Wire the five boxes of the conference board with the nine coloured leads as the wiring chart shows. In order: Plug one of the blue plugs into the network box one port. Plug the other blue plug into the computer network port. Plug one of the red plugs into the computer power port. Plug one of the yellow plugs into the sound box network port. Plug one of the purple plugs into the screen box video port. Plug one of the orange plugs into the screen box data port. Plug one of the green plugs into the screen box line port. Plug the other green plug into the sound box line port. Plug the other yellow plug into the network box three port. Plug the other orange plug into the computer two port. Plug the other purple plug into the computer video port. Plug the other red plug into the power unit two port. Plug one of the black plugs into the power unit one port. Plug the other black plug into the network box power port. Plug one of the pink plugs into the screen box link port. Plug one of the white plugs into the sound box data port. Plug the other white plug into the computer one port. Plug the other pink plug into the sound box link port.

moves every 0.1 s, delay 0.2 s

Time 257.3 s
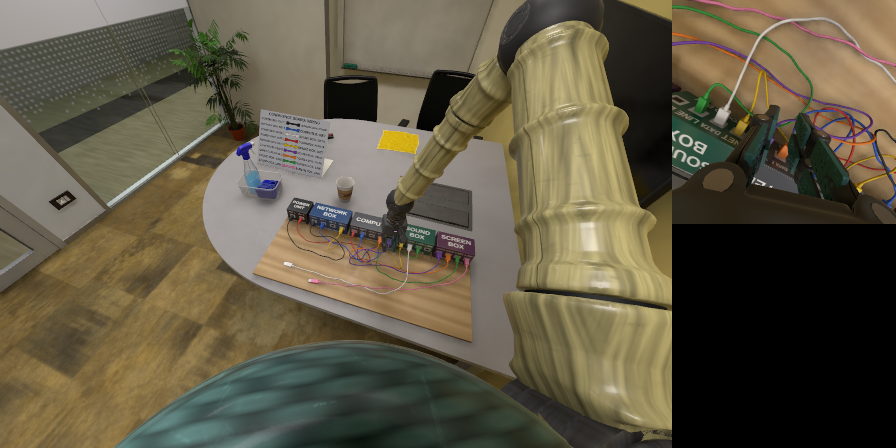C549 R546692391501600500400501499023e572521360

R435501494500476501507
R437502494500476500500e466509505
R437501495500476500500e470512505
R437501494500476501500e472513504
R437502494500476501503e470514503
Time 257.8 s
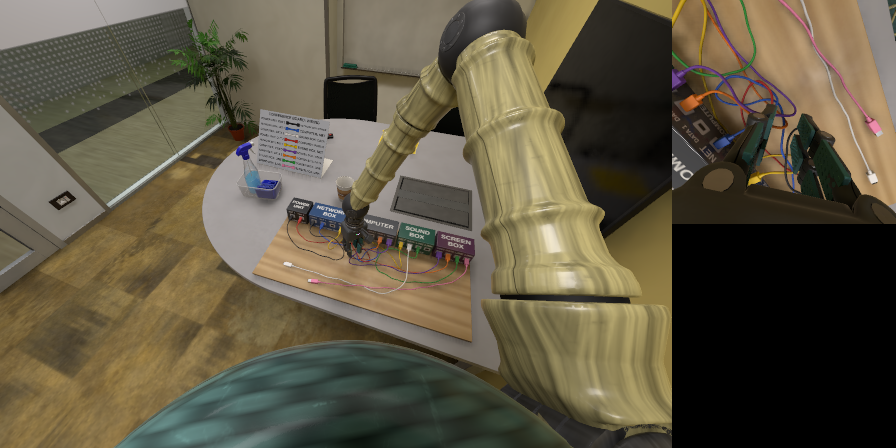C549 R515693388500600500410501457030e551525364

R436501494500476500500e471517503
R437502494500476500500e473518503
R437504494500476501500e472521503
R440507494500478501500e471523502
R454516495500483501500e474526502
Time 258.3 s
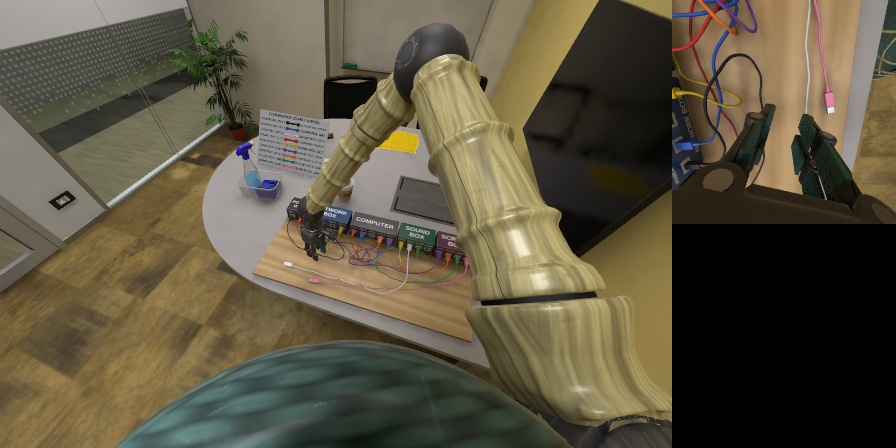C549 R477694385501600500442501418033e536534366

R470524497500488501500e479530503
R486522499e487522502
R496516499e493513501
R500509500501500500500e497508501
R501505500e499502500
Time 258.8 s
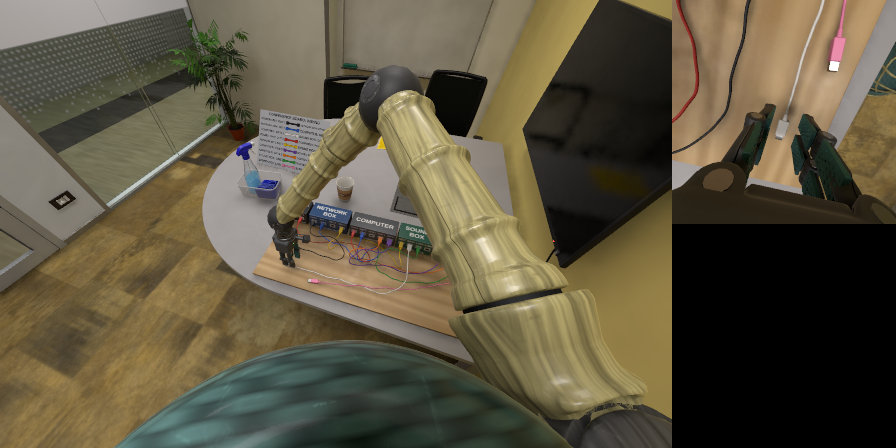C549 R455703383500600500468500405033e523548367

hold
hold
hold
R500500499
hold
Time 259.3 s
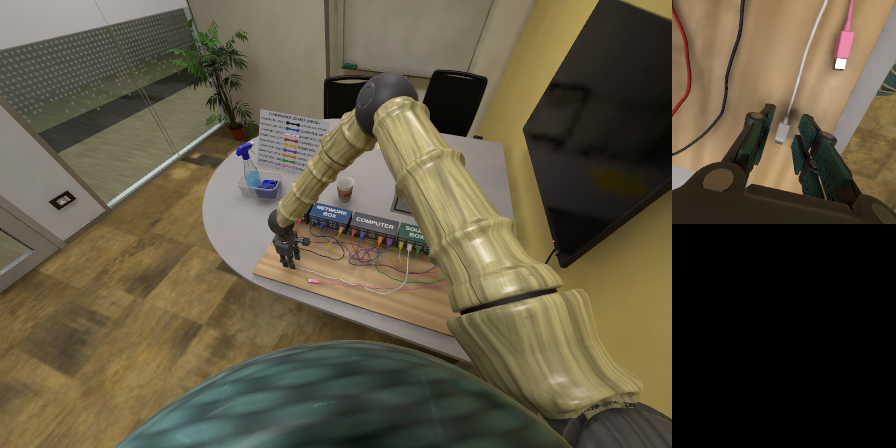C549 R455706383500600500468500405033e522550367

R500501500
hold
hold
hold
R500500500500500500492
R499502499500499500500
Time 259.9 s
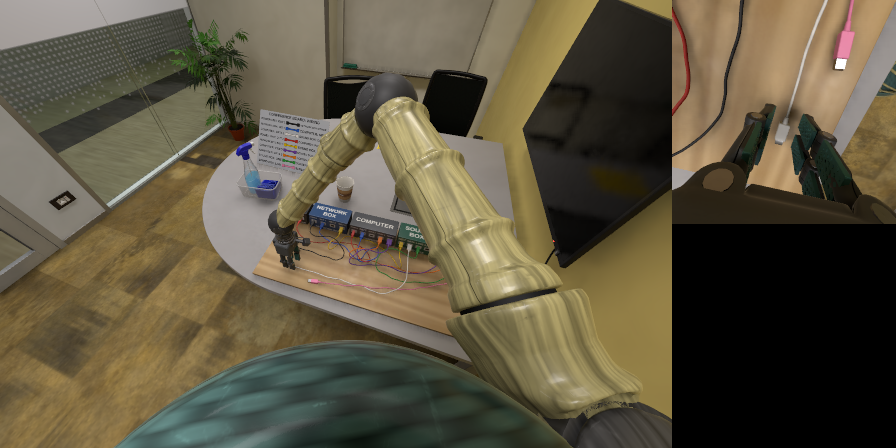C549 R455706383500600500468500405033e522550367

R498504499
R497504500
R498504500
R499504499
R500504499
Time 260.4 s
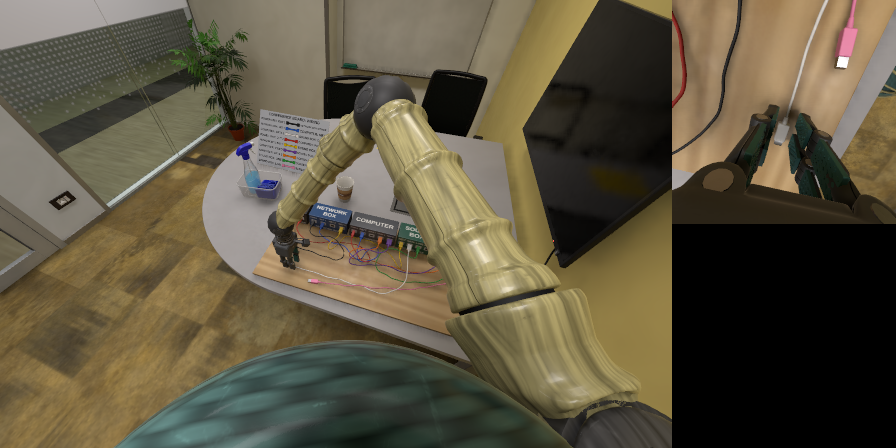C549 R455707383500600500468500405025e521552367

R500504500
R500505500
R500505500
R500504500
R499504500
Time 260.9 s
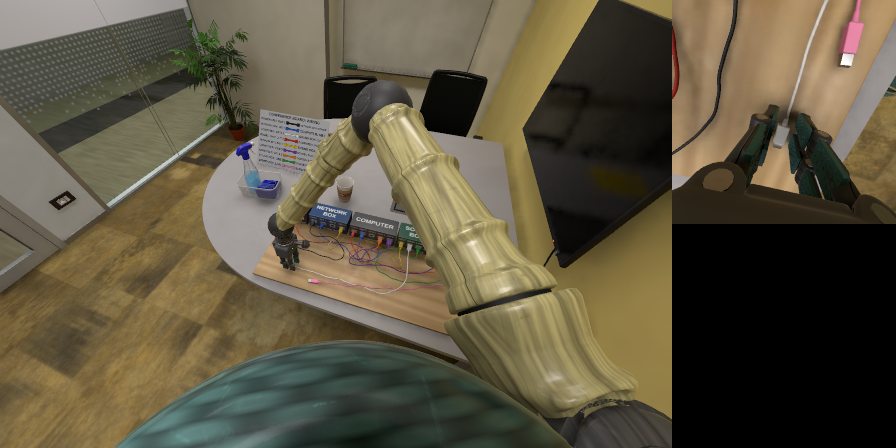C549 R454710383500600500468500405025e520554367

R499505499
R500505499
R500503500
R500500500
hold
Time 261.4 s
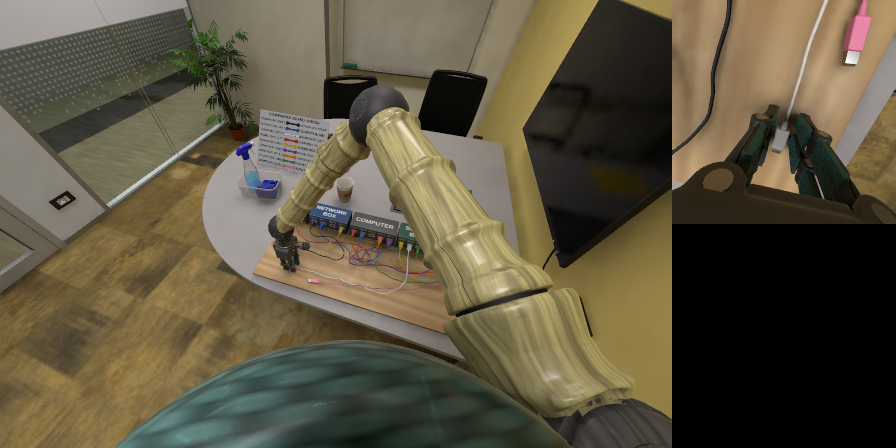C549 R454712383500600500468500405025e519555368

hold
hold
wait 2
R500500500500499500475
hold
hold
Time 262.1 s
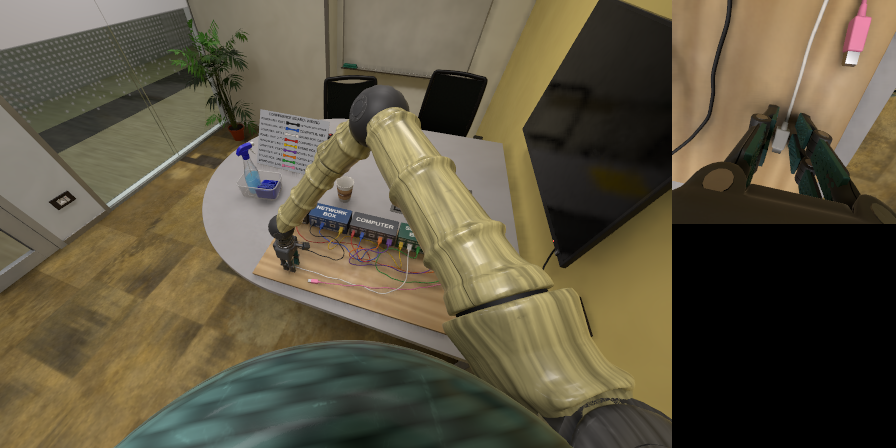C549 R454712383500600500468500405025e519555367

hold
hold
hold
R506487500500503500500
R514475501500508500500
R521475504500516501500
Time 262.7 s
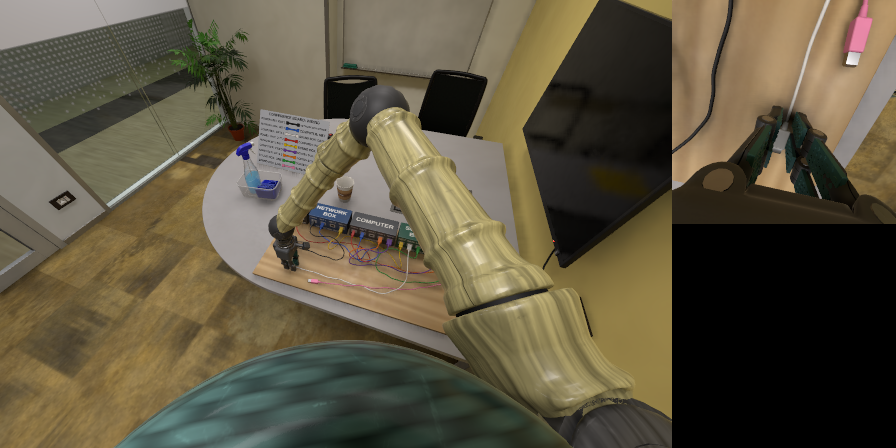C549 R454712383500600500469500405016e519555367

R524483507500524500500e514479499
R524490511499527500500e512485499
R522494512499528500500e509489499
R522496511500528500500e507491499
R521496511500527500500
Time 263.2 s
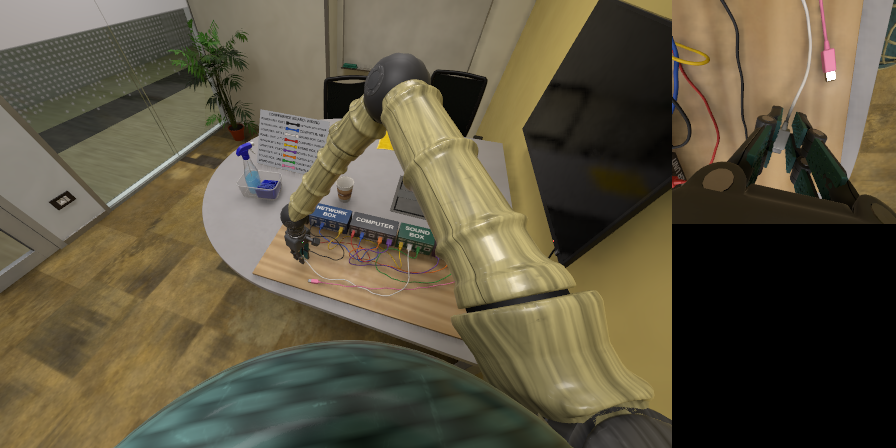C549 R466702387499600500435500424016e525542366

R522497511500527499500
R522497512500528499500
R524497512500528500500
R526496511500527500500e510492500
R530496511500527500500e513492500
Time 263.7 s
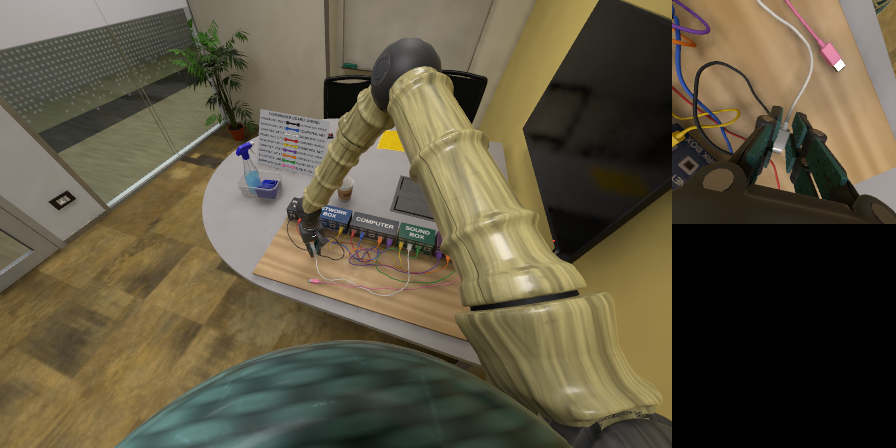C549 R478700393500600500405500469016e528537366

R534496512500527500500e514492500
R541496511500527500500e519491500
R550495511500525500500
R555496508500517500500
R558496506500509500500
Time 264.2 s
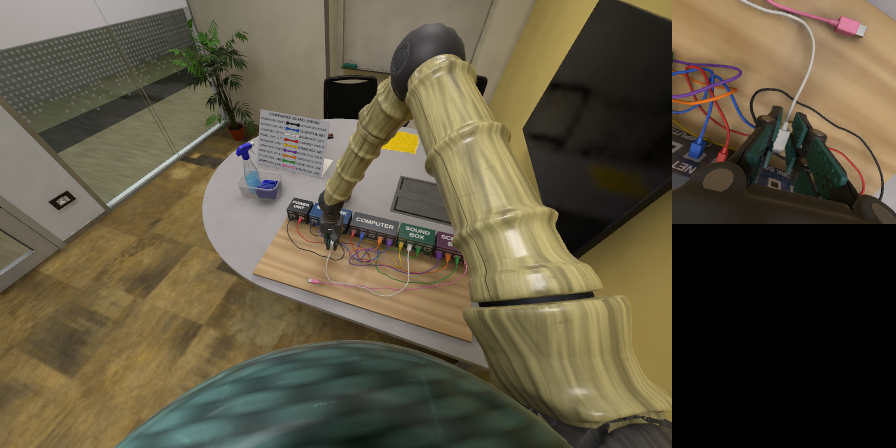C549 R498698399500600500402500520016e536533365

R558497504e542494499
R555500503500501499500e543498499
R543508504e532506501
R527515507
R513515507
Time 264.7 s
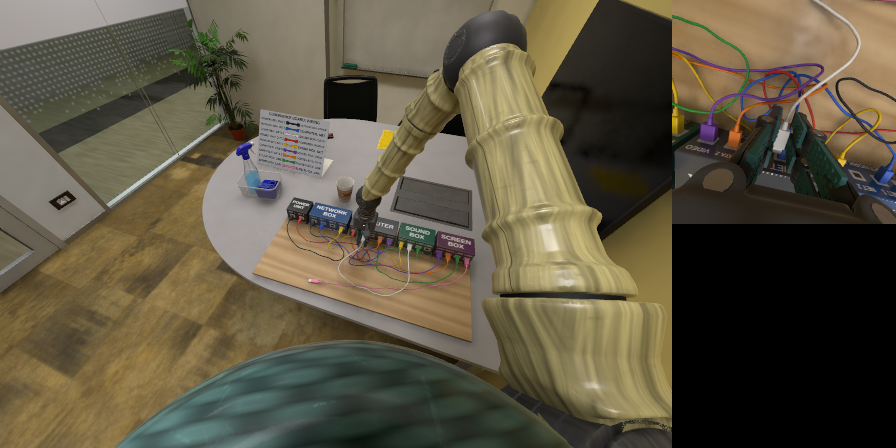C549 R528697402500600500406500533016e557529365

R504511505
R501506503
R501504500
R500501500
hold
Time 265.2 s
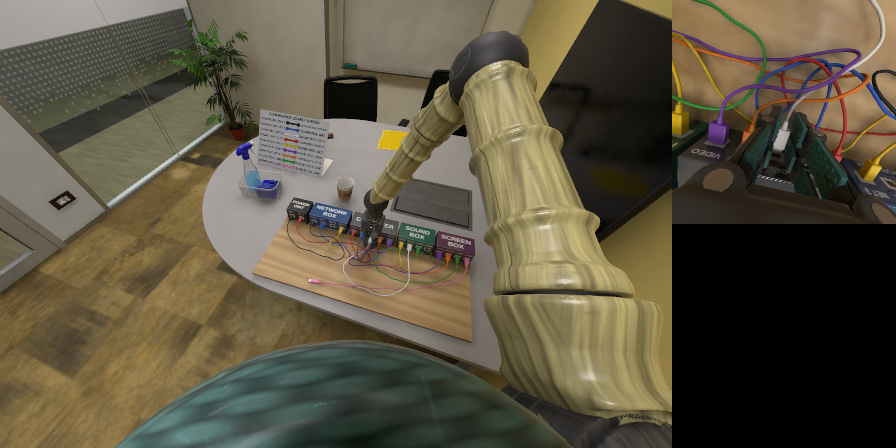C549 R534703405500600500406500533016e562535367

hold
hold
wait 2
R500500501
hold
hold
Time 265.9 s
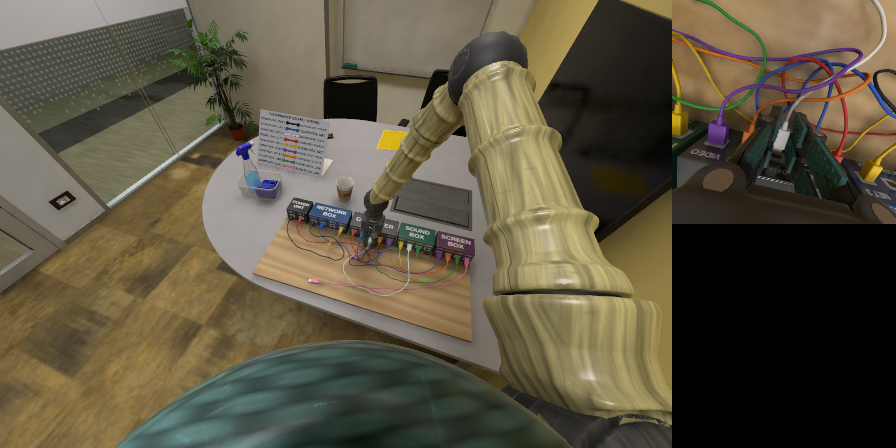C549 R534703405500600500406500533016e562536367

R499499500
hold
hold
R500500501
R500500503
R500499504
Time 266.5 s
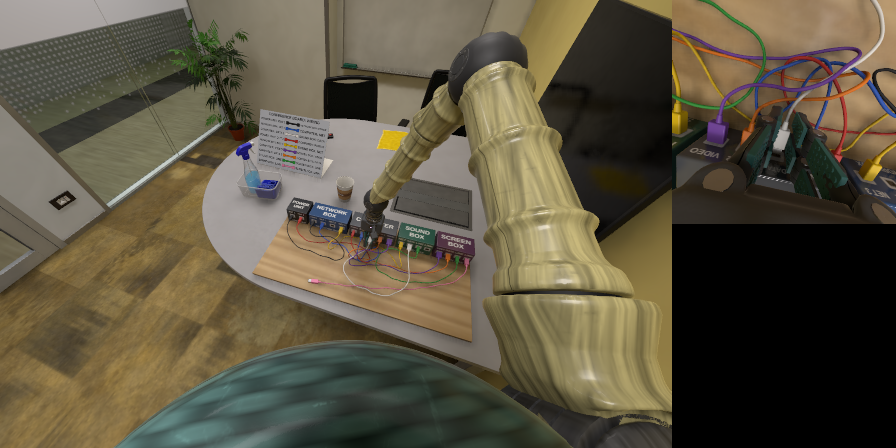C549 R534703405500600500406500533016e562536367

R501499504
R501500504
R501500505
R501500506
R502500507
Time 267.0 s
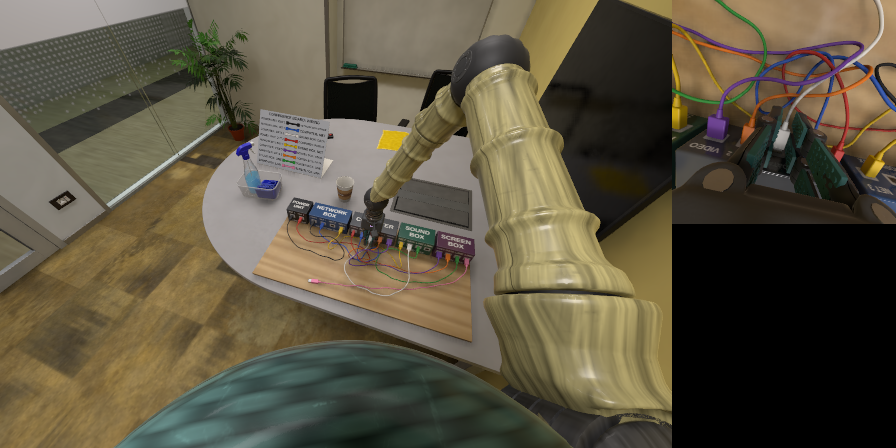C549 R534703407500600500406500533016e563537367

R502500508
R502500509
R502500507
hold
hold
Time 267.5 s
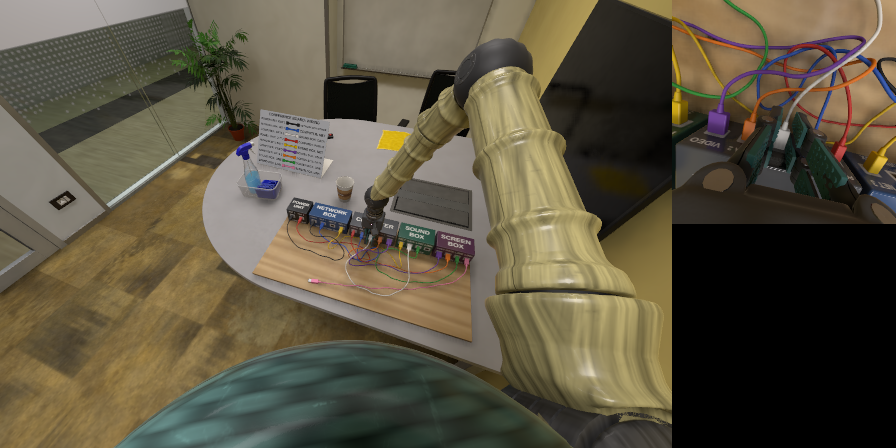C549 R535703409500600499406500533016e565538368

R500500503
R500499501501500500510
R500499501501500500507
hold
hold
R499497498
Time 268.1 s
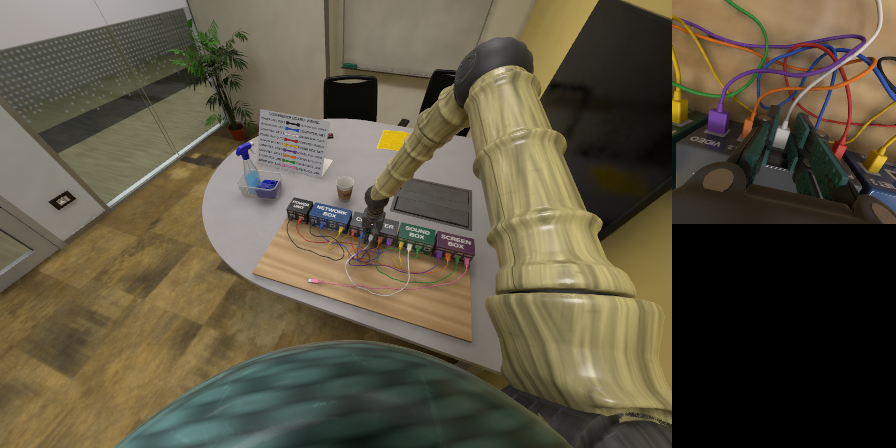C549 R535703409500600500406500533023e565537367

R496485494500498500500
R491472489500494500500
R481472481500484500503e494474492
R472481474500475500500e490481494
R469492473500471500500e486489497
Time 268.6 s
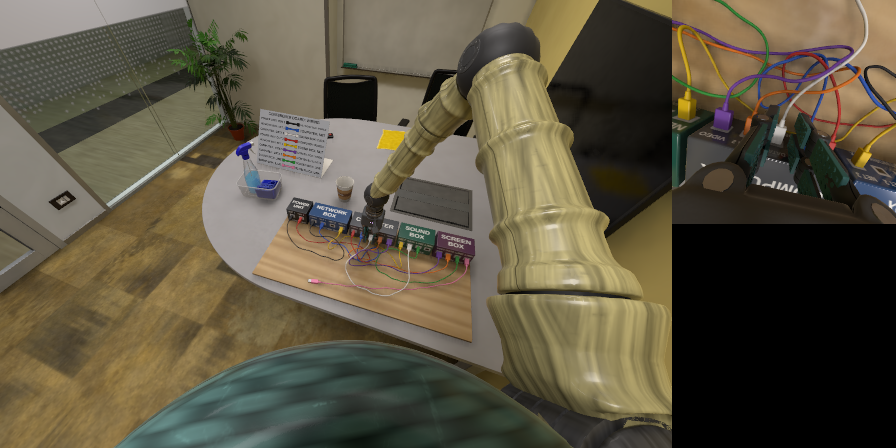C549 R533697406500600500404500529023e564531365

R470499475500470500500e484496499
R470501476499470500500e482499500
R470501476499471499503e482500501
R469501475500471500500e481501501
R469502475500470500500e481501500
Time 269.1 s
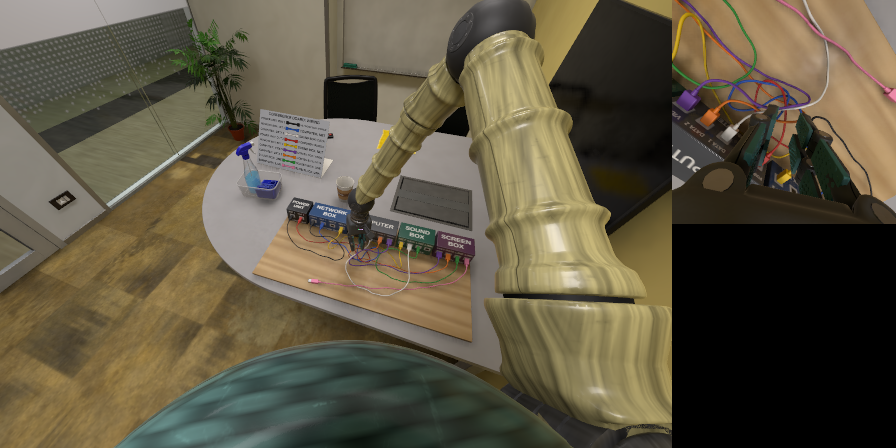C549 R517692393500600500403500476026e555524363

R470502475500470500500
R471502476500471500500
R470502476500471500500
R469502475499470500503e482505500
R470505475499470500500e483507501
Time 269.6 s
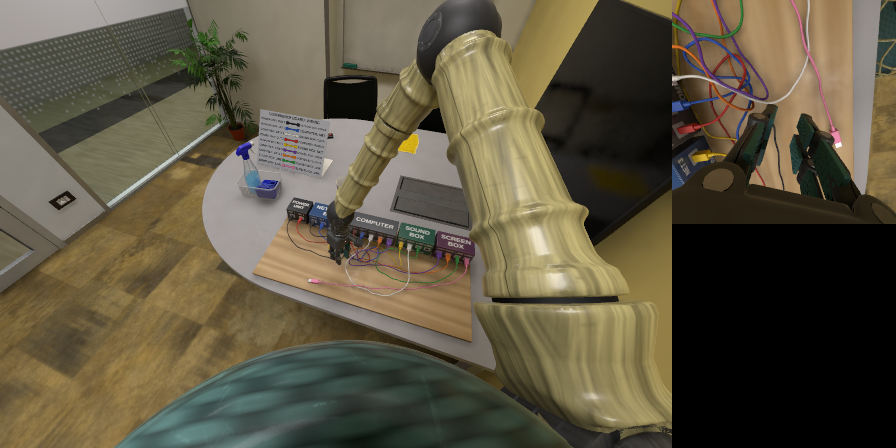C549 R501693379500600501431500427029e543524363

R471509477500472500503e478510501
R476517481500477500500
R482523486500483500500
R491522492500491501500
R497515498500497501500
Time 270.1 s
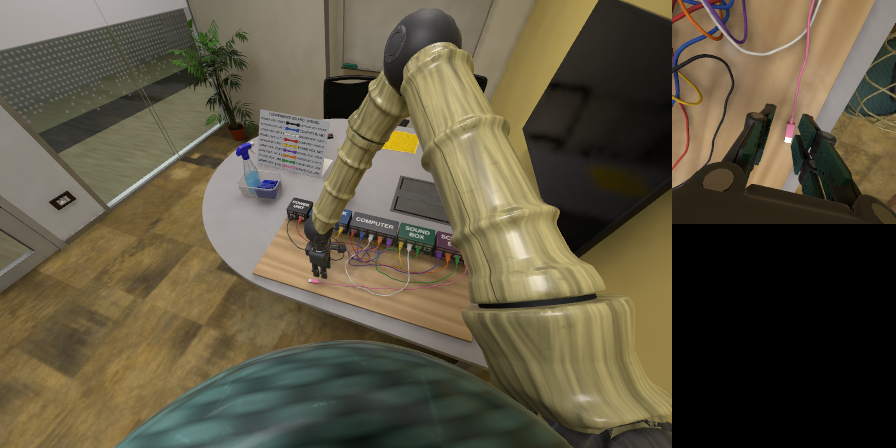C549 R485698367500600500478500402032e530529364

R500509499
R500504500
R500501500
hold
hold
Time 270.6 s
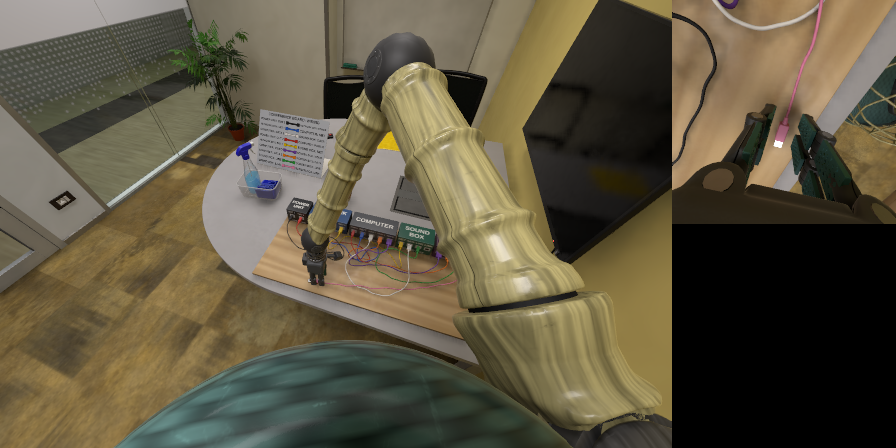C549 R483705365499600500486500401032e524535364

R500500500
hold
R499501500500500500490
R498503500
R498504499
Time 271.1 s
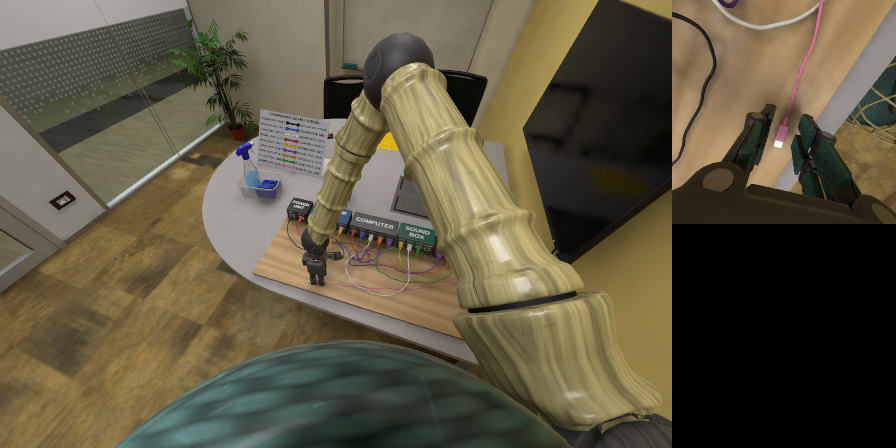C549 R483706365499600500486500401032e524535364

R498504499
R498504499
R499504499
R499504500
R500505500
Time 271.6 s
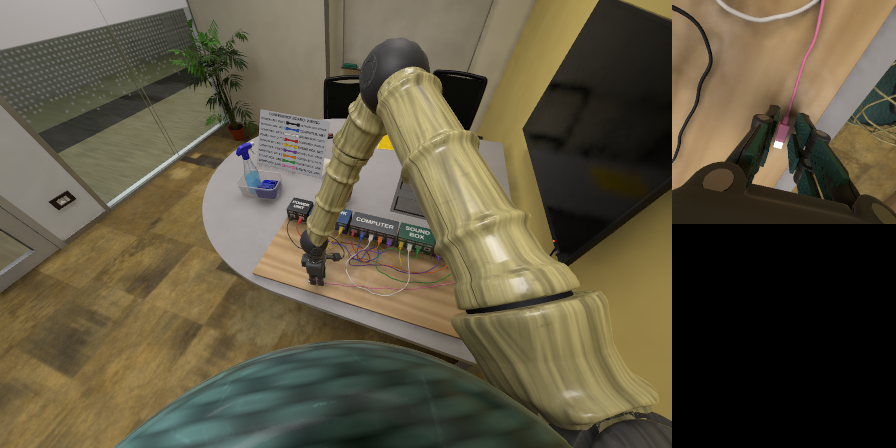C549 R482708365499600500486500401022e522537364

R500505500
R500504500e499505501
R499504500e502505502
R500504500e499505501
R500505500e496504500
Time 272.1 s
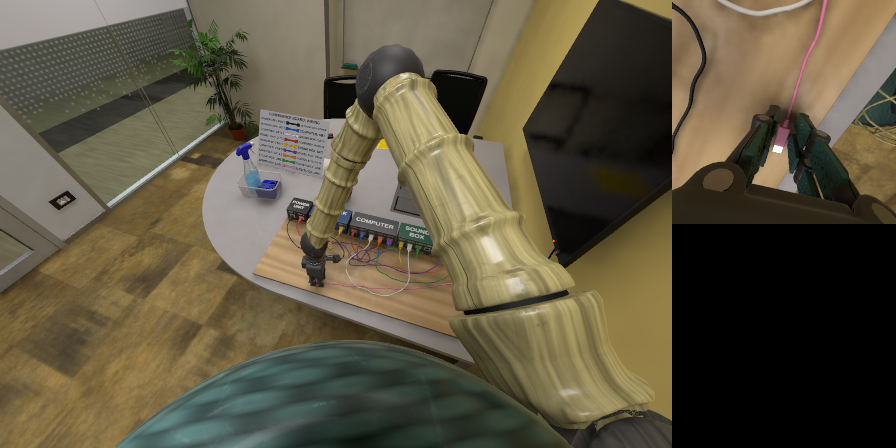C549 R482710365499600500486500401022e521540365

R499505499e496504500
R499503499e500504501
R500500500500500500478
hold
hold
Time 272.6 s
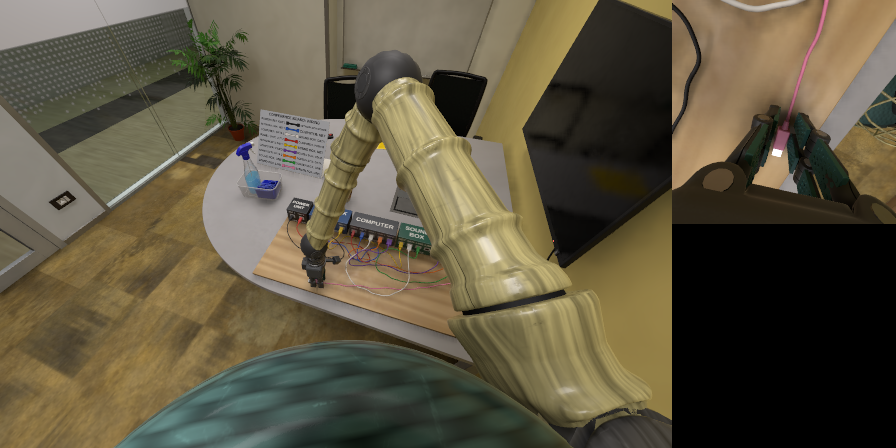C549 R482712365500600500486500401022e521542366

hold
hold
hold
R507487501500504500500
R515475502500509500500
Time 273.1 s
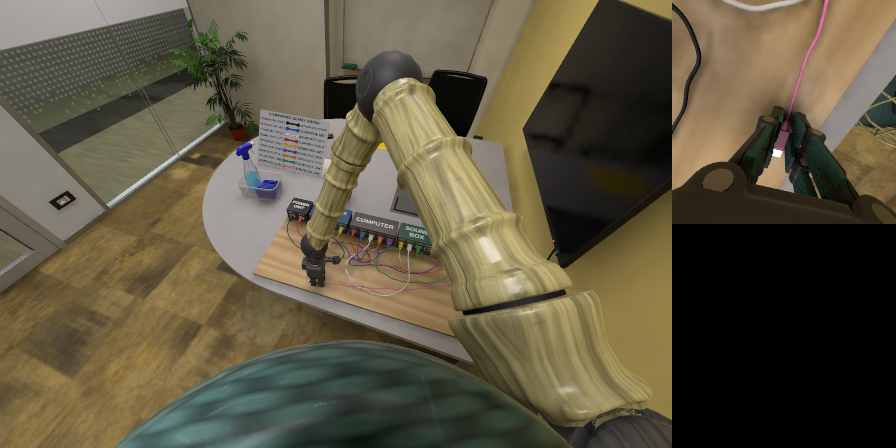C549 R482712365500600500486500401014e521542365

R521476504500517500500
R524485507500525500500
R523492509500529500500
R521496509499530500500
R521497509500529500500e511495500
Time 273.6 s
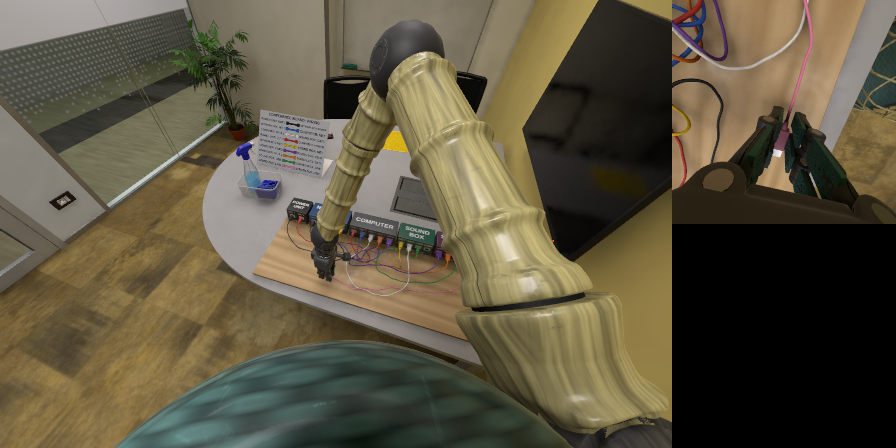C549 R492703367499600500457500410014e526531364

R521498510500529500500e508495500
R521498509500529500500e505495499
R521498509500528499500e505496499
R522499509500529499500
R523498510500529500500
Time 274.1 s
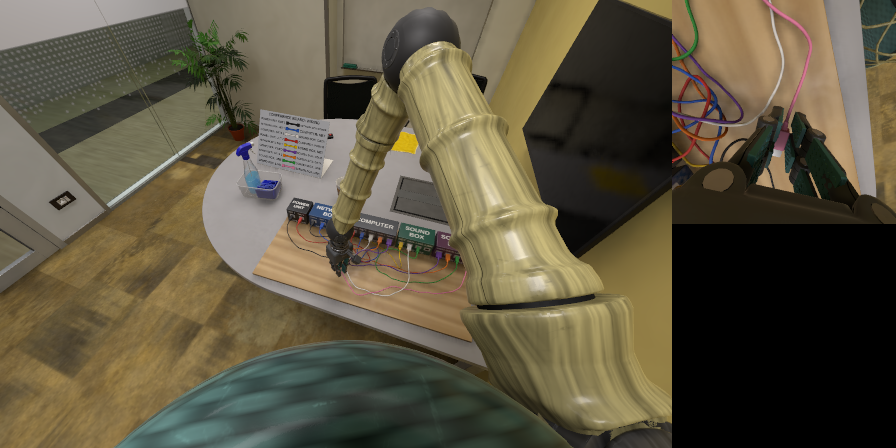C549 R503701372499600500415500447014e531528363

R527498510500529500500
R531498510500529500500
R538497510500529500500
R544496509500528500500
R552496508500523500500e540496501
